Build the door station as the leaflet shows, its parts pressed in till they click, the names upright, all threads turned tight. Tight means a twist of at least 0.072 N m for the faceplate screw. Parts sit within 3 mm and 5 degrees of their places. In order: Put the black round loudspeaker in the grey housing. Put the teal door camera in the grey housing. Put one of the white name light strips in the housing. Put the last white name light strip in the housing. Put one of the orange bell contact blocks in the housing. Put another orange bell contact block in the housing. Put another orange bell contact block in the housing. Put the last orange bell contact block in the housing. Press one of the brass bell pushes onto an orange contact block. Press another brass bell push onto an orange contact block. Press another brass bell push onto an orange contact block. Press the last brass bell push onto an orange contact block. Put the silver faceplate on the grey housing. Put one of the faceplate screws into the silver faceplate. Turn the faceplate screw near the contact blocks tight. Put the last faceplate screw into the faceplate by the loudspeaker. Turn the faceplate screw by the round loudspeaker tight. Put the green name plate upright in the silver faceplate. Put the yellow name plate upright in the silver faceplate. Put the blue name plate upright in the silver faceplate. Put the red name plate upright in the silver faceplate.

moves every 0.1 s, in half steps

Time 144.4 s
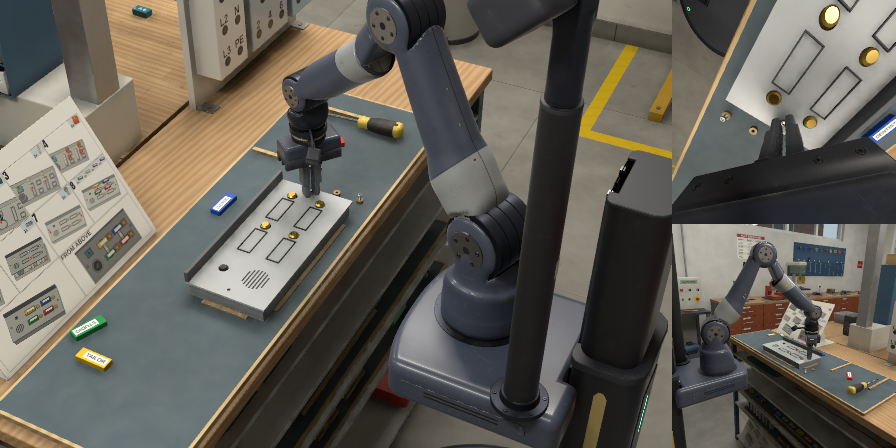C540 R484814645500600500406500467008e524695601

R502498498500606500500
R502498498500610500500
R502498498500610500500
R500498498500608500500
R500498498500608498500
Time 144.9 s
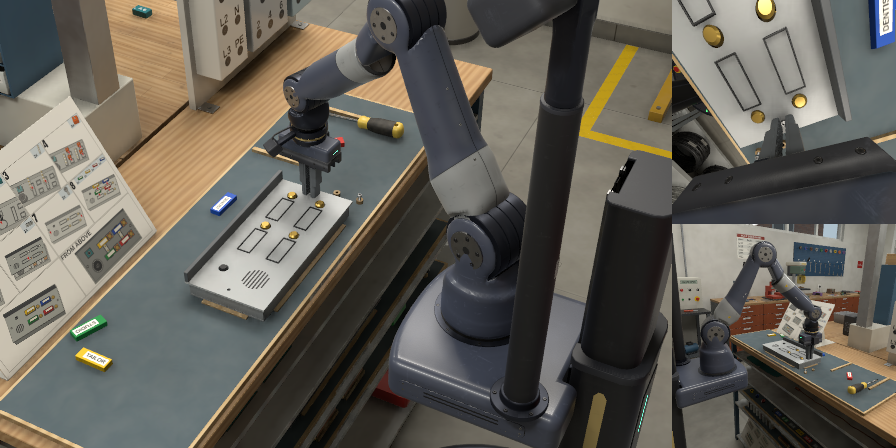C540 R484814645500600500423500563008e524695601

R500498498500608498500
R500498500500610500500
R500498500500608500500
R500498500500608500500
R500498500500608500500
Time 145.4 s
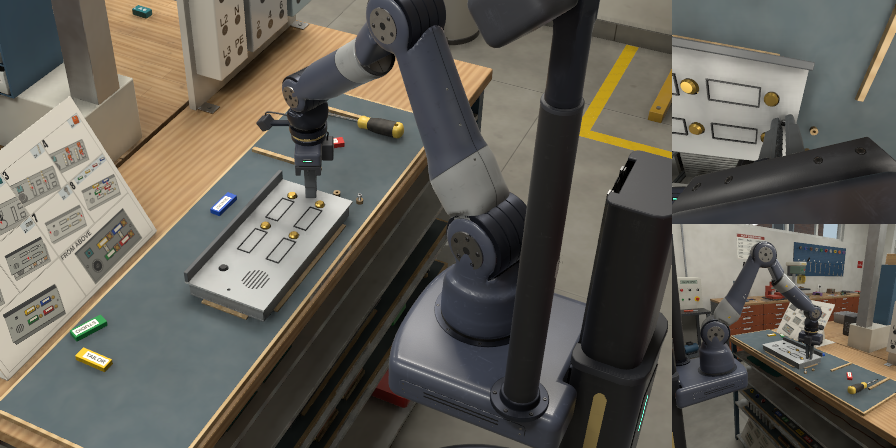C540 R484814645501600500514500599008e524695601

R500498500500610500500
R500498500500610500500
R500498500502608500500
R500498500502608500500
R500498500500610500500
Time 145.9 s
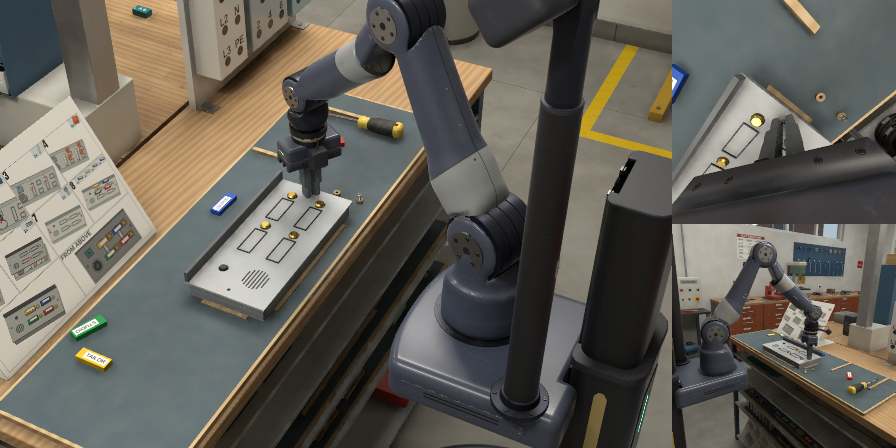C540 R484814645500600500592500538008e524695601

R500498500500610500500
R502498500502610500500
R502498500502608500500
R502498500500608500500
R502498500500610500500
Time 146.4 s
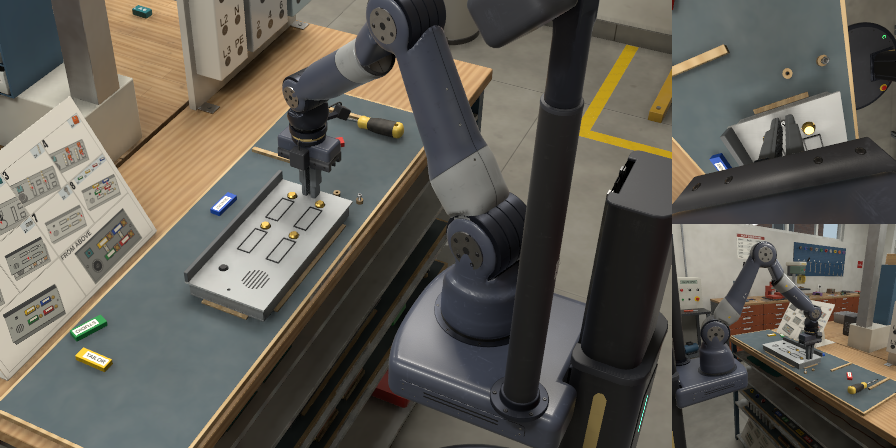C540 R484814645500600500580500441008e524695601

R502498500500610500500
R502498500500608500500
R502498500500610500500
R502498500500610498500
R502498500500608498500
